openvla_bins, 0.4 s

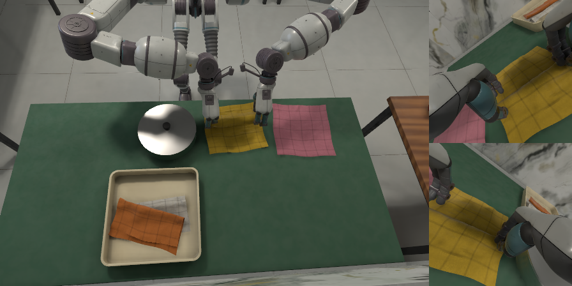R -15 -101 1160, -5 37 93, 5 93 -37, 0, tips 18 52 151, 31 64 155, 5 67 154. L 186 -122 1174, -6 38 92, -9 -92 37, 40, tips 21 -28 153, 30 -88 155, 6 -88 154. Base. Camera 1850, 5 -42 -90

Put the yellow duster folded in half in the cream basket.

128 128 128 128 128 128 0 128 128 128 128 128 128 128 128 128 127 133 139 128 128 128 110 128 129 128 128 127 128 128 126 128 128 128 128
